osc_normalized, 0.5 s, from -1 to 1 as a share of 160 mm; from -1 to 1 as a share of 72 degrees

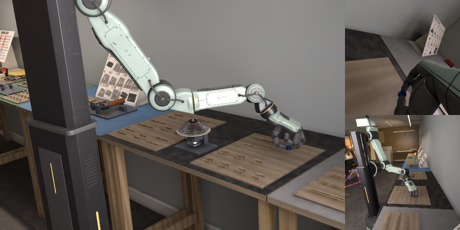R 543 -477 36, 0 0 -100, 42 -91 1, 5, tips 22 38 128, 25 70 131, 8 54 75, -13 51 67. Base. Camera -893 -1220 691, 70 65 -29, 66 -75 -8

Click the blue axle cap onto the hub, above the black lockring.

[-0.145, 0.720, 0.240, 0.000, 0.004, 0.063, 1.00, 0.000, 0.000, 0.000, 0.000, 0.000, 0.000, 0.000, 0.000, 0.000, 0.000, 0.000, 0.000, 0.000, 0.000, 0.000]
